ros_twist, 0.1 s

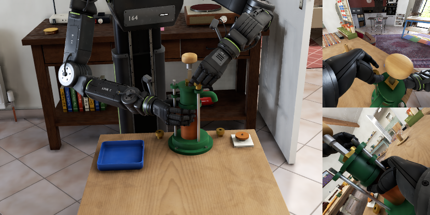R 543 3 122, 30 95 0, 95 -30 0, 49, tips 13 11 105, 18 73 107, 3 72 106, -11 73 103, -24 74 92. L 585 -3 225, -40 -46 -79, -75 66 0, 14, tips 12 -19 105, 13 -55 105, 5 -36 62, -8 -34 56, -18 -33 50. Base. Camera 1574 -375 649, -87 24 -43, 29 96 -4

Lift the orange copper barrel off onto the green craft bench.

right_twist: {linear: {x: 0.000, y: -0.005, z: 0.000}, angular: {x: 0.00, y: 0.00, z: 0.00}}
right_gripper: {position: 0.034}
right_thumb: {thumb_x: 0.000, thumb_y: 0.000, thumb_z: 0.000}
right_index: {index_x: 0.000, index_y: 0.000, index_z: 0.000}
right_middle: {middle_x: 0.000, middle_y: 0.000, middle_z: 0.000}
right_ring: {ring_x: 0.000, ring_y: 0.000, ring_z: 0.000}
right_little: {little_x: 0.000, little_y: 0.000, little_z: 0.000}
left_twist: {linear: {x: 0.013, y: 0.115, z: -0.001}, angular: {x: 0.00, y: 0.00, z: 0.00}}
left_gripper: {position: 0.009}
left_thumb: {thumb_x: 0.000, thumb_y: 0.000, thumb_z: 0.000}
left_index: {index_x: 0.000, index_y: 0.000, index_z: 0.000}
left_middle: {middle_x: 0.000, middle_y: 0.000, middle_z: 0.000}
left_ring: {ring_x: 0.000, ring_y: 0.000, ring_z: 0.000}
left_little: {little_x: 0.000, little_y: 0.000, little_z: 0.000}
cmd_vel: {linear: {x: 0.000, y: 0.000}, angular: {z: 0.00}}
